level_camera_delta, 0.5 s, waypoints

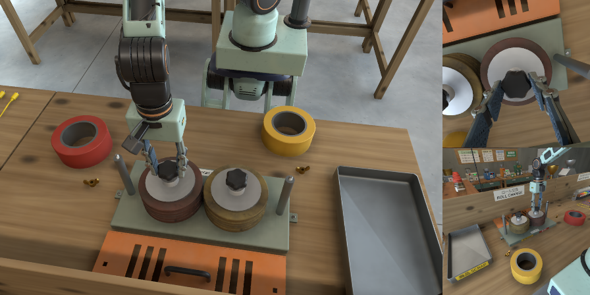R -114 569 407, 0 100 0, -99 0 12, 48. Base. Camera 729, 1 77 63, 100 -1 0

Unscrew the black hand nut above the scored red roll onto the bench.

R499499500499501500513 B500500500
